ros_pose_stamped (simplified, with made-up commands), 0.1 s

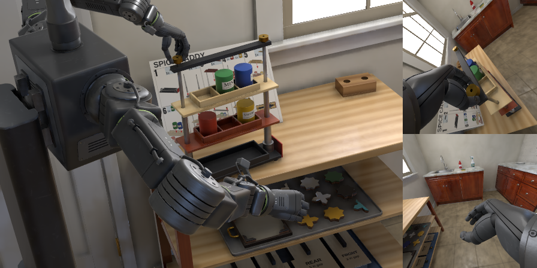R 371 -330 303, 46 54 -71, 77 -64 0, 24, tips 13 21 104, 18 58 106, 3 58 105, -11 58 103, -23 60 91. L 439 253 429, -1 0 -100, -99 11 1, 22, tips 15 -23 104, 18 -59 105, 3 -57 104, -11 -53 102, -23 -56 92. Base. Camera -359 -1280 1234, 41 74 -52, 84 -53 -9
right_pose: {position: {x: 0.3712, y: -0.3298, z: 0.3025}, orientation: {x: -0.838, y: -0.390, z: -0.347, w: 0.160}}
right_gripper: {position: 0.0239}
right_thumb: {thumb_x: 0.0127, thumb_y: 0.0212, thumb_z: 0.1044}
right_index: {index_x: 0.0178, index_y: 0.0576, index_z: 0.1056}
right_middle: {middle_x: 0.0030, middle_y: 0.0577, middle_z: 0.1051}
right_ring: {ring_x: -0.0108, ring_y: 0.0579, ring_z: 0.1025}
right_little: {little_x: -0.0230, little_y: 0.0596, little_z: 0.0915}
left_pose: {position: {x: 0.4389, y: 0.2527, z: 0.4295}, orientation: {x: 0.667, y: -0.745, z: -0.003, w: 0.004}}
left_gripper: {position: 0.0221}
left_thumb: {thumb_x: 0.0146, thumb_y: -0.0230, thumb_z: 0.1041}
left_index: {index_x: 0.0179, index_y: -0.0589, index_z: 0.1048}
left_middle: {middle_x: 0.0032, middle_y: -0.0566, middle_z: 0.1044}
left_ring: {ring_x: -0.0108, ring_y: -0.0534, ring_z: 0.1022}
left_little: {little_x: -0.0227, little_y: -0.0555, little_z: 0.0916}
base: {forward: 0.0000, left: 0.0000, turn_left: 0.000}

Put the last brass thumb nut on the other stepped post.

right_pose: {position: {x: 0.3709, y: -0.3301, z: 0.3025}, orientation: {x: -0.838, y: -0.390, z: -0.347, w: 0.160}}
left_pose: {position: {x: 0.4375, y: 0.2508, z: 0.4259}, orientation: {x: 0.667, y: -0.745, z: -0.003, w: 0.004}}
left_gripper: {position: 0.0075}
left_thumb: {thumb_x: 0.0146, thumb_y: -0.0417, thumb_z: 0.0981}
left_index: {index_x: 0.0172, index_y: -0.0452, index_z: 0.1010}
left_middle: {middle_x: 0.0035, middle_y: -0.0517, middle_z: 0.1027}
